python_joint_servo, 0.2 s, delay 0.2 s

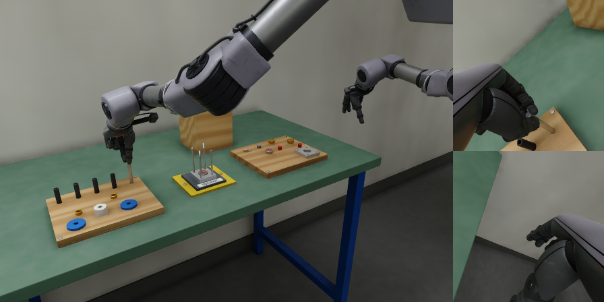R joints 20 0 75 163 55 -172, 612 -204 945, 4 -22 -98, 99 -12 7, 96, tips 15 -12 123, 26 105 124, 5 106 125, -16 106 122, -40 102 103. L joints 8 45 63 57 -40 -17, 476 642 952, 6 1 -100, -99 -13 -7, 1, tips 15 -37 124, 21 -55 125, 5 -52 125, -11 -40 60, -27 -38 55. Torso joints 644. Base. Camera -494 620 1365, 88 -25 -40, -28 -96 -3
right.servo_j([0.348, 0.001, 1.308, 2.842, 0.968, -3.007])
right.gripper.move(0.096)
right.move_thumb(0.015, -0.012, 0.123)
right.move_index(0.026, 0.105, 0.124)
right.move_middle(0.005, 0.106, 0.125)
right.move_ring(-0.016, 0.106, 0.122)
right.move_little(-0.040, 0.102, 0.103)
left.servo_j([0.141, 0.789, 1.107, 0.997, -0.692, -0.304])
left.gripper.move(0.001)
left.move_thumb(0.015, -0.037, 0.124)
left.move_index(0.021, -0.055, 0.125)
left.move_middle(0.005, -0.052, 0.125)
left.move_ring(-0.011, -0.040, 0.060)
left.move_little(-0.027, -0.038, 0.055)
torso.move(0.644)
base.move(0.000, 0.000, 0.000)

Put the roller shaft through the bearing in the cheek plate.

left.servo_j([0.111, 0.822, 1.173, 0.989, -0.711, -0.242])
left.gripper.move(0.000)
left.move_thumb(0.016, -0.048, 0.120)
left.move_index(0.021, -0.048, 0.123)
left.move_middle(0.005, -0.047, 0.123)
left.move_ring(-0.011, -0.041, 0.057)
left.move_little(-0.027, -0.038, 0.053)
